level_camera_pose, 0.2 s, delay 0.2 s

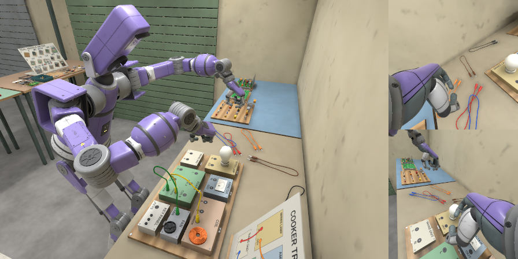R 30 492 754, -13 93 35, 94 0 34, 13, tips 17 27 106, 17 67 108, 7 44 74, -10 40 66. L 210 487 1061, -14 99 -9, -90 -9 42, 5, tips 18 -33 106, 18 -61 108, 6 -43 74, -10 -40 66. Base. Camera 694, 0 50 86, 100 -1 0
R508623439487593535594500534013t500500500i500500500m500500500r500500500 L553622515486599491410491542005t500500500i500500500m500500500r500500500 B500500500

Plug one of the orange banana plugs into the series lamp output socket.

R511626442488593536594500534014m500499500r500499501 L566636523493600499402493516005
